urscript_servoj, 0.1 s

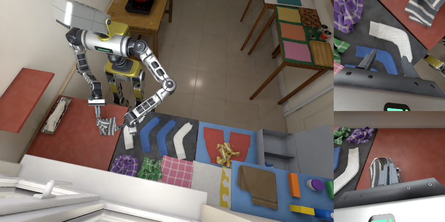R joints 6 15 -48 117 -19 -66 33, 429 -21 903, 80 20 -57, 32 -94 11, 4. L joints 69 53 -76 91 84 -82 -25, 475 260 940, -1 -15 -99, -88 -47 8, 70. Torso joints 479. Base. Camera 781 557 1980, -43 -9 -90, -24 97 2
servoj([0.1033, 0.2547, -0.8367, 2.0454, -0.3375, -1.1472, 0.5724]) # right
rq_move(247) # right
servoj([1.1993, 0.9170, -1.3269, 1.5797, 1.4710, -1.4370, -0.4427]) # left
rq_move(93) # left
set_torso([0.479])
set_base([0.000, 0.000, 0.0000])

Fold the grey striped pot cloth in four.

servoj([0.0717, 0.2286, -0.7696, 2.0580, -0.3212, -1.1389, 0.6532]) # right
rq_move(253) # right
set_base([0.000, 0.000, -0.0004])
